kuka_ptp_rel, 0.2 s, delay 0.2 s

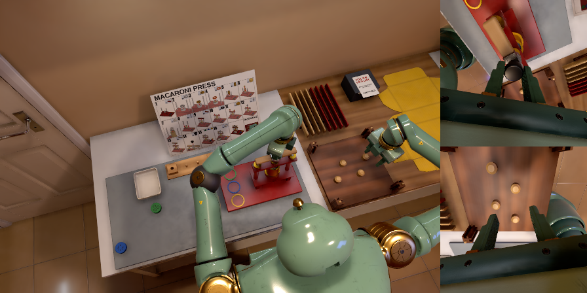R joints 131 86 -108 122 -124 121 -109, 385 -407 182, 0 0 -100, -97 -23 0, 50. L joints 106 -3 -65 79 154 -153 -163, 462 -55 279, 0 0 -100, 76 -64 0, 28. Torso joints 253. Base. Camera 75 193 1240, 43 -6 -90, -26 -96 -5

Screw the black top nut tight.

L: PTP_REL {A1 0.30, A2 0.35, A3 -0.43, A4 0.36, A5 -0.24, A6 0.92, A7 1.31}
L: GRIP(38.8)
